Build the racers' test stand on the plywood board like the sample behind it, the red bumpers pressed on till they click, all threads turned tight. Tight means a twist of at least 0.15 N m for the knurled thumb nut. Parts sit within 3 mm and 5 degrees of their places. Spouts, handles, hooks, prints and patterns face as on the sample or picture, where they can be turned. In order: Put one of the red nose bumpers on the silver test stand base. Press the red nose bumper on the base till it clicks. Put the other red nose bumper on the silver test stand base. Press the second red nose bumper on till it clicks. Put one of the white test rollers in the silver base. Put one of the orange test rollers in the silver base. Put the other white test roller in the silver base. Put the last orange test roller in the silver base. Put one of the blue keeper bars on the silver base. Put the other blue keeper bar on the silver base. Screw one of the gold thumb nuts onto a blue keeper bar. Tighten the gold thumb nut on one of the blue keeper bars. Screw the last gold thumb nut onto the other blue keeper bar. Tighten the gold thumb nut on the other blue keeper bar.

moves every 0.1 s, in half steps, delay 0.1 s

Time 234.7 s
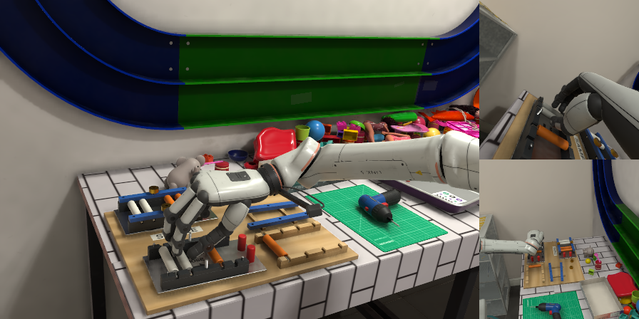C522 R482615431449585486423447465021t521544677i534586678m509587678r485560580l468559573e609555384

R572456531505496482500t500501500r500498505l502497508
R584484535504496480500r501496506l501498505
R589496540504496478500r501497505l501500504
R589498540504496478500l500500502
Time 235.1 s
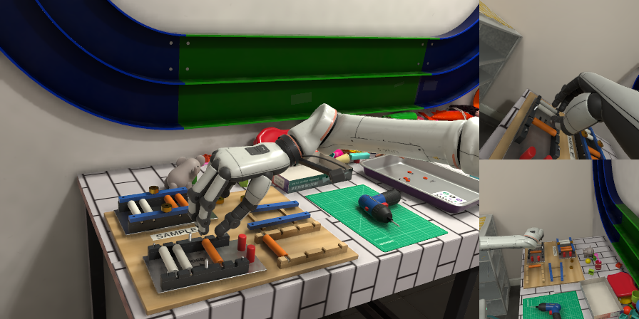C522 R498608438461591488417459461020t521546677i534587678m509587678r486557588l469557581e613554383

R589496538504496478500r500500503l500500502
R589500538504496478500r500501502
R584514537505496475500l501499502
R574530532504496478500r500501502
